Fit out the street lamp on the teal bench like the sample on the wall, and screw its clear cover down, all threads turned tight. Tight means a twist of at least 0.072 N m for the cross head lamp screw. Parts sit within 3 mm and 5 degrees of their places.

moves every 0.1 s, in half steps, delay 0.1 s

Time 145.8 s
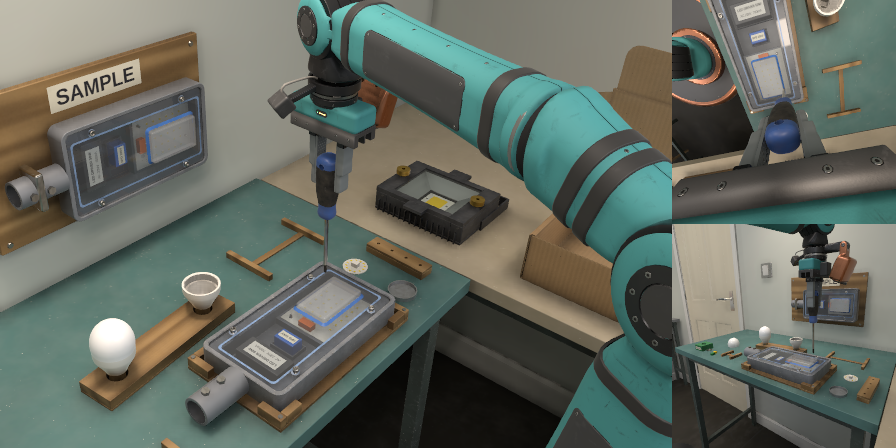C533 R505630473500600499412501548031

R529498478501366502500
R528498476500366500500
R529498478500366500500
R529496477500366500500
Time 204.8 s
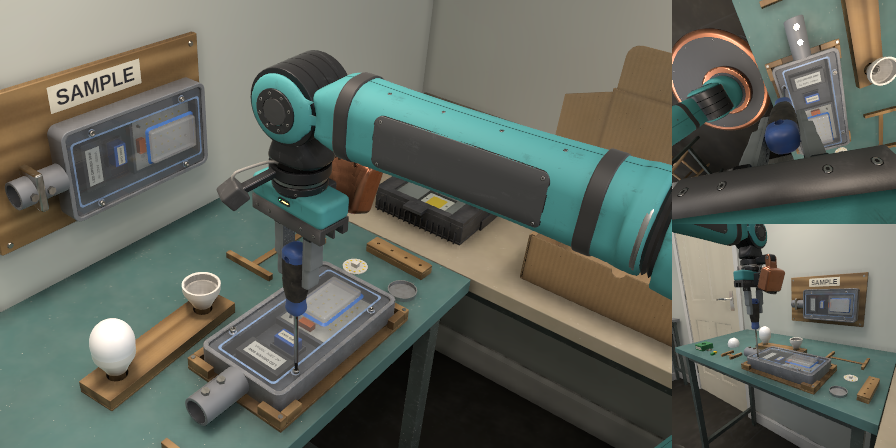C533 R496635427500600500421500561031

R501498497500350500500
R501498498500352500500
R502498498500352500500
R502498498500352502500
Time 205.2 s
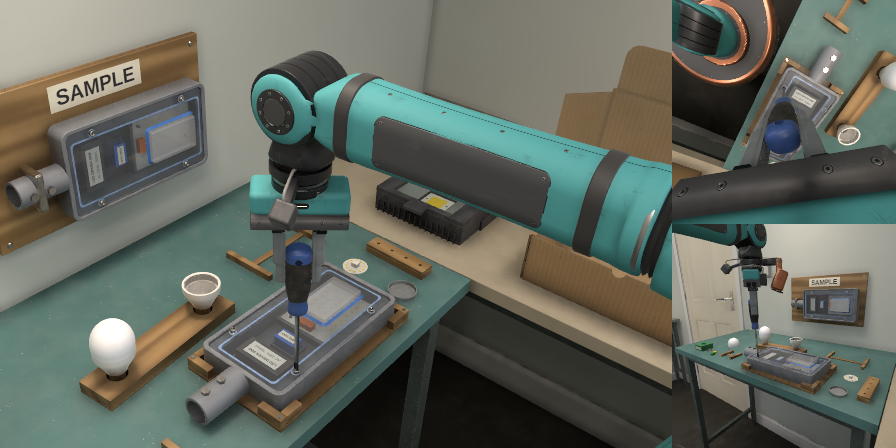C533 R496635427500600500401500484031

R503498499499350502500
R501496498500350500500
R501496499500350500500
R502498499500350500500
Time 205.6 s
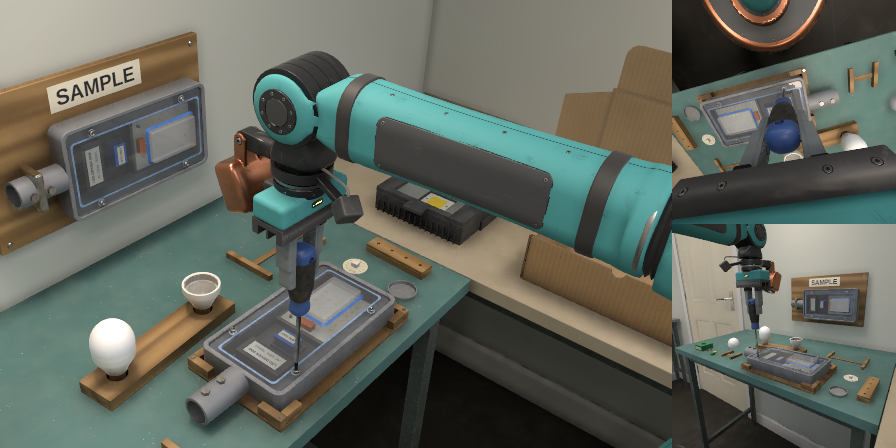C533 R496635427500600500453500412031

R502498499500350500500
R502498500500350500500
R500498498500352500500
R500498500500352500500
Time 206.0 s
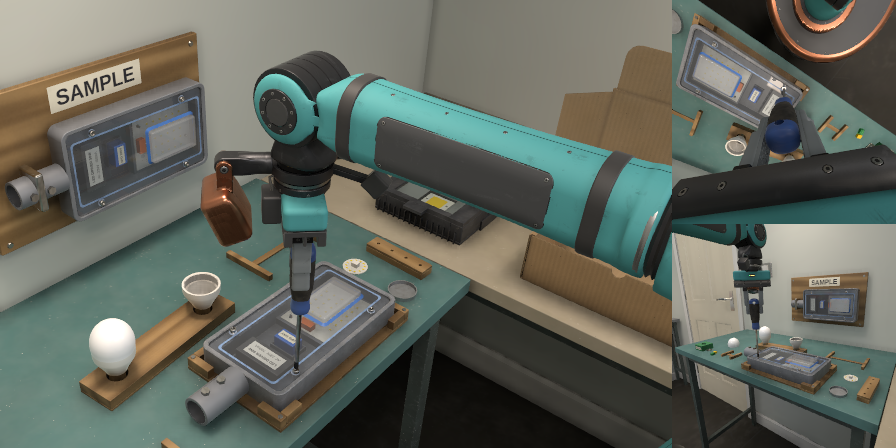C533 R496635427500600500532500405031

R500498500500352500500
R500502500500350500500
R501506499499354499500
R501506497499386498500
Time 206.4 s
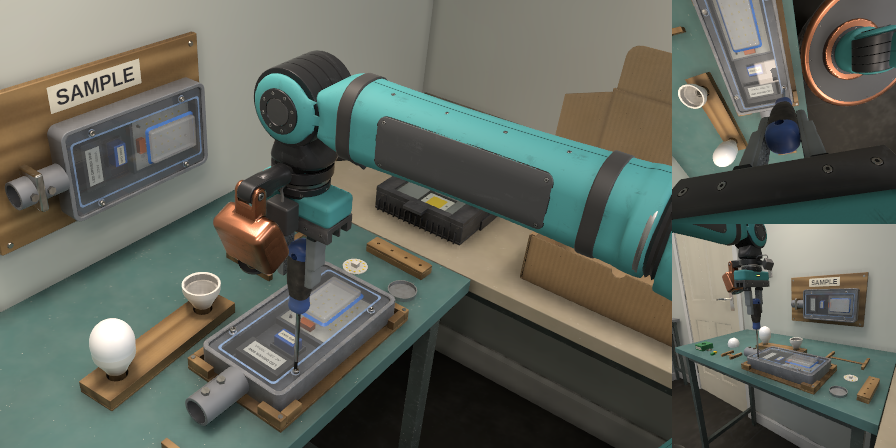C533 R496635427499600500586501449031

hold
R500500498500470500500
hold
hold
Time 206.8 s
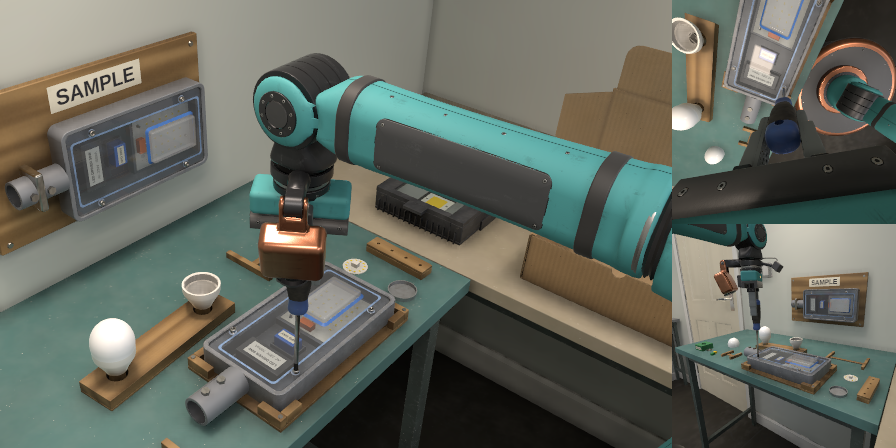C533 R496636427500600500600500495031

hold
R502500498500522500500
R502500498500550500500
R502500498500588500500
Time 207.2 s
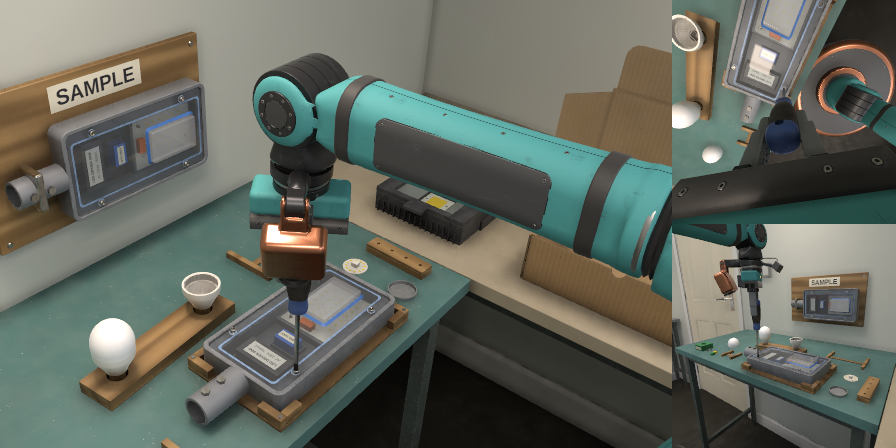C533 R496636427500600500600500492031

R502500498500618500500
R501500498500636500500
R501500497500644500500
R501500497499648498500
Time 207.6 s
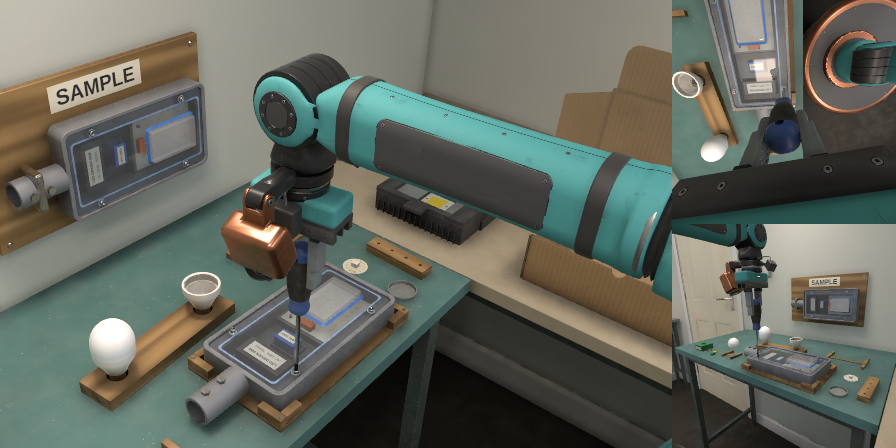C533 R496636427500600500576500435031

R501500499499648499500
R501500498500650500500
R501500498500650500500
R500500498500650500500
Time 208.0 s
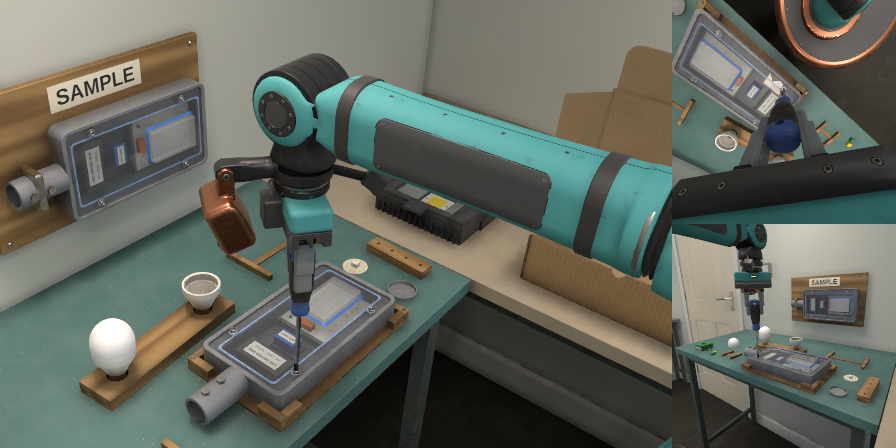C533 R496636427500600500516500401031

R500500498500648498500
R500500498500648498500
R501500497500648500500
R500500497500650500500
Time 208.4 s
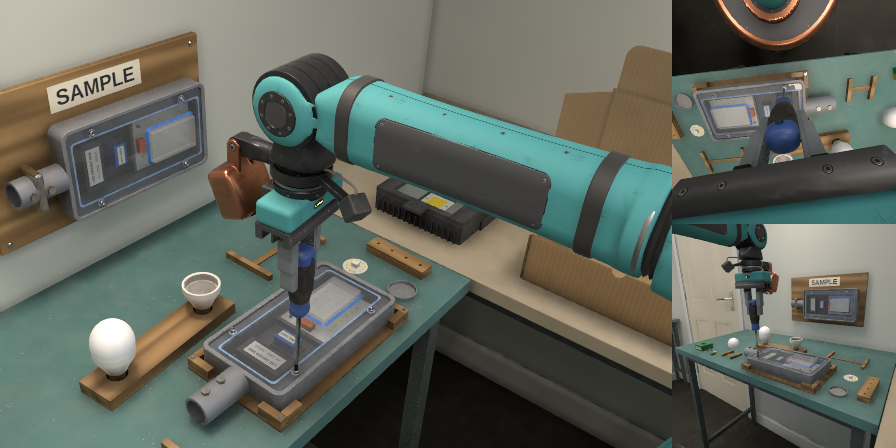C533 R496636427500600500432500427031

R501500498500650500500
R501500498498650499500
R501500498498650499500
R500500498500650498500
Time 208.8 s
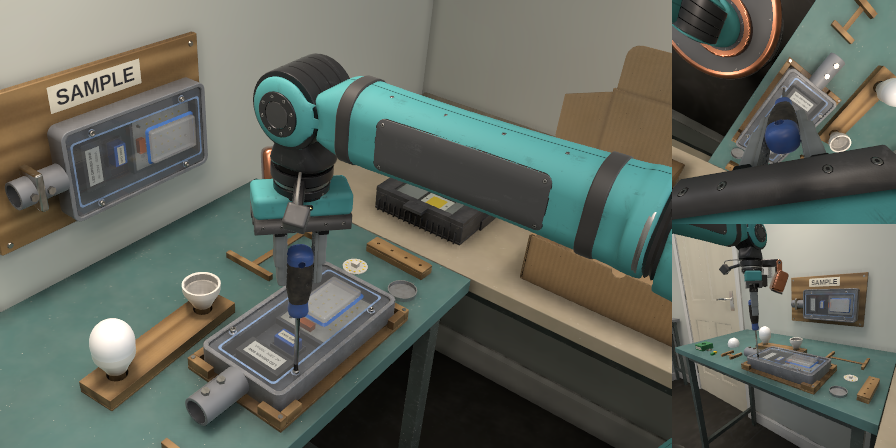C533 R496636427500600500400500500031

R500500498500650498500
R499500498499648498500
R499500498499648498500
R502500499500650500500
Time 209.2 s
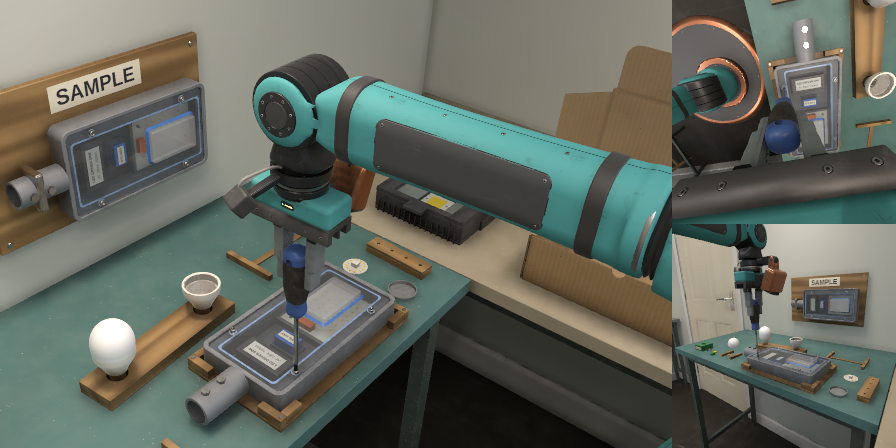C533 R496636427500600500425500566031

R501500498500650500500
R501500498500650500500
R500500498500644500500
R500498498498594500500
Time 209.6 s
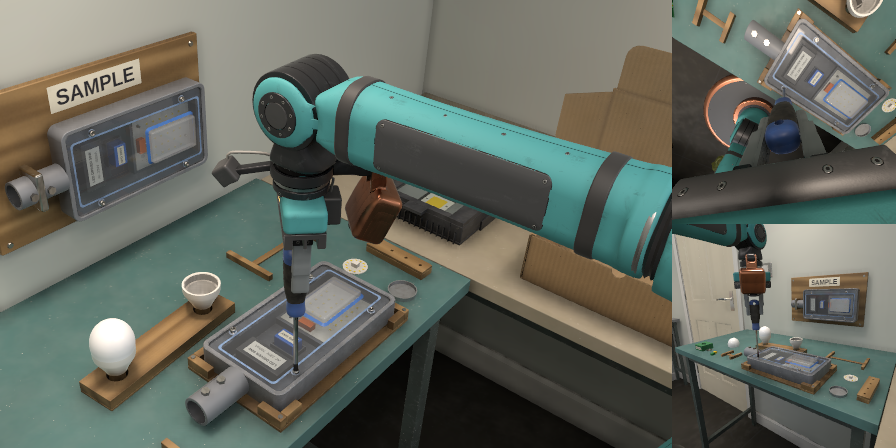C533 R496636427500600500506500600031

R500494500498526500500
R500492500498450501500
R501492497500398500500
R501494498500368500500
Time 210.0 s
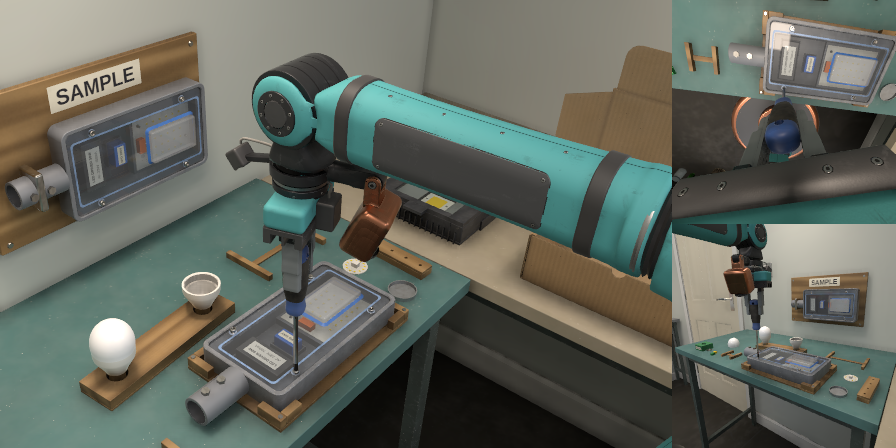C533 R496636427500600500519500598031

R502496498500354500500
R500498498500350500500
R501498498502348501500
R501498498502348501500
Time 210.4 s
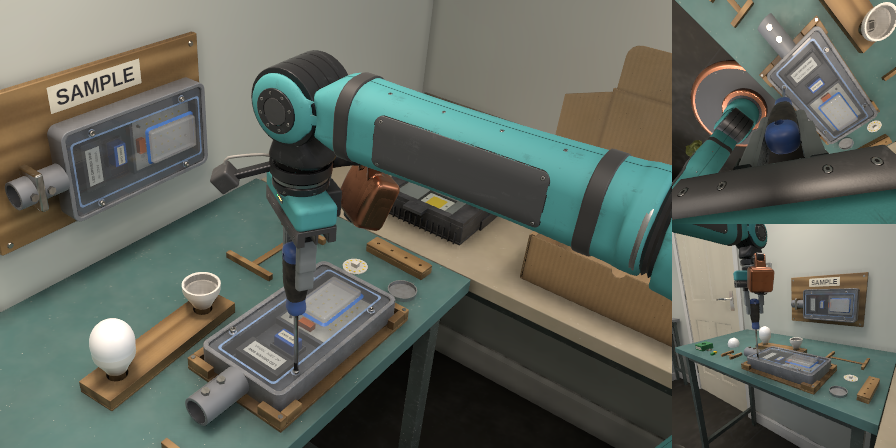C533 R496636427500600499444501583031

R503498497502348501500
R500498497500348500500
R501498497500348500500
R501498498500348500500
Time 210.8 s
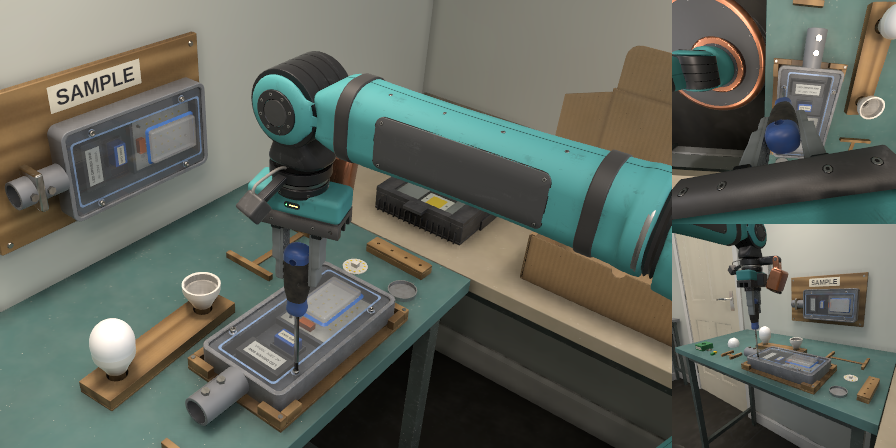C533 R496636427500600500401500515031

R502498498500348500500
R502498498500348502500
R501498498499348502500
R501500498500348500500
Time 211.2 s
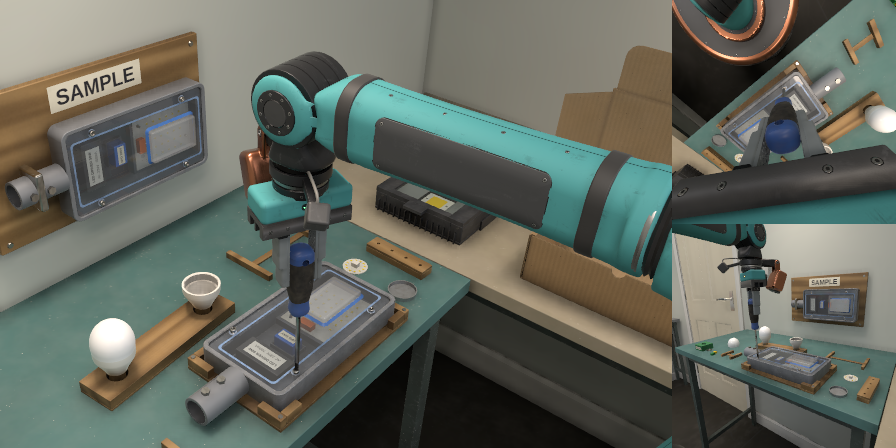C533 R496636426500600500422500437031

R501504499500350500500
R502506499500392500500
R502504499500460500500
R500500500498534500500
